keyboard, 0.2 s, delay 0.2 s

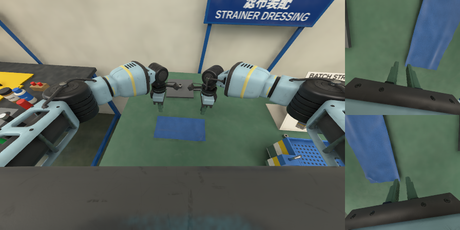R 166 504 388, -2 99 -14, 9 14 99, 18. L -65 505 408, -1 99 -13, -8 -13 -99, 21. Base. Head 0 54. Camera 568, 0 81 58, 100 0 0

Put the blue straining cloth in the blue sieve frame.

R> a3 r2 e5 l1 z27 L> r5 s13 i1 q5 j1 z24
